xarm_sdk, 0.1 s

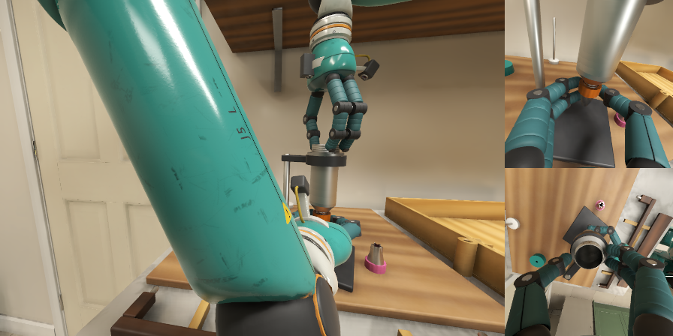R 475 -189 227, -1 -1 -100, -100 0 1, 50, tips 0 -34 145, 12 32 146, -12 33 146. L 475 -191 86, 77 -62 -14, -59 -78 18, 19, tips 0 19 145, 12 -17 146, -12 -16 146. Base. Head -10 8. Camera 199 -16 224, 98 -17 -14, -17 -99 0
right.set_servo_cartesian([474.8, -189.4, 226.7, 179.3, -0.4, -89.8])
right.set_gripper_position(334)
right.move_thumb(0.0, -34.0, 145.3)
right.move_index(11.5, 32.5, 146.2)
right.move_middle(-11.5, 32.8, 146.4)
left.set_servo_cartesian([474.5, -191.2, 86.1, 128.3, -76.7, 13.9])
left.set_gripper_position(125)
left.move_thumb(0.0, 18.9, 145.0)
left.move_index(11.5, -17.4, 146.0)
left.move_middle(-11.5, -16.1, 145.6)
base.move(0.0, 0.0, 0.0)
head.move(-9.9, 8.0)

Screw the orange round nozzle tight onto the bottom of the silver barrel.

right.set_servo_cartesian([475.1, -188.1, 226.1, 179.4, -0.4, -65.8])
right.set_gripper_position(282)
right.move_thumb(0.0, -29.5, 145.3)
right.move_index(11.5, 28.5, 146.2)
right.move_middle(-11.5, 28.3, 146.4)
left.set_servo_cartesian([474.8, -190.9, 86.4, 127.9, -76.6, 14.3])
left.set_gripper_position(22)
left.move_thumb(0.0, 4.2, 139.2)
left.move_index(11.5, -6.3, 142.6)
left.move_middle(-11.5, -5.7, 142.2)
base.move(-0.1, -0.1, 0.0)
